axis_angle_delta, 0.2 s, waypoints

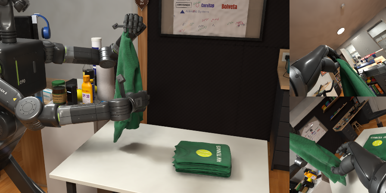R 577 -1 1118, -59 79 -17, 80 60 0, 54, tips 15 13 124, 21 81 126, 4 81 125, -12 82 122, -28 83 110. L 517 111 1351, 21 -86 -47, -11 45 -88, 0, tips 15 -46 122, 24 -58 126, 4 -55 125, -12 -50 122, -27 -51 109. Base. Camera 1019 -1165 1531, -30 90 -32, 95 32 0

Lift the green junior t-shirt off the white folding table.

right position: -0.6 0.2 0.0; rotation: -0.02 0.03 1.00 2.0; gripper: 5.2; thumb: 0.0 0.0 0.0; index: 0.1 0.0 0.0; middle: -0.1 0.0 0.0; ring: 0.0 0.0 0.0; little: 0.0 -0.1 0.0
left position: -0.6 0.0 0.0; rotation: -0.01 0.02 -1.00 3.0; thumb: 0.3 -2.1 -1.1; index: -0.4 1.8 -0.8; middle: 0.0 0.8 -0.3; ring: 0.0 -0.1 0.0; little: 0.0 0.0 0.0
base: 0.0 0.0 0.0
